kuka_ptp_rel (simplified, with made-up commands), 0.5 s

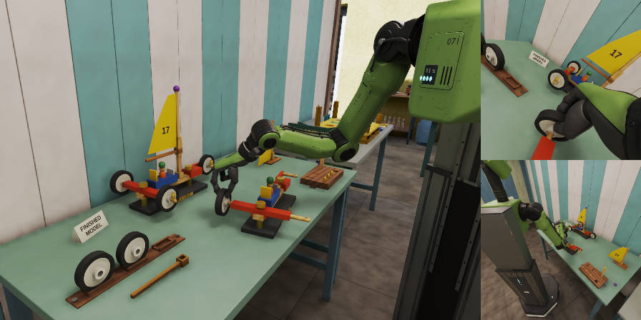R joints 0 26 108 -77 48, 481 -343 104, 7 2 -100, 77 -64 4, 7, tips 15 36 124, 23 58 125, 6 57 125, -10 43 55. Torso joints 741. Base. Camera 733 500 493, -32 -90 -31, -94 33 3

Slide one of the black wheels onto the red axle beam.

PTP_REL {A1 -1.77, A2 -0.06, A3 2.05, A4 -0.05, A5 1.07}
GRIP(0.0)
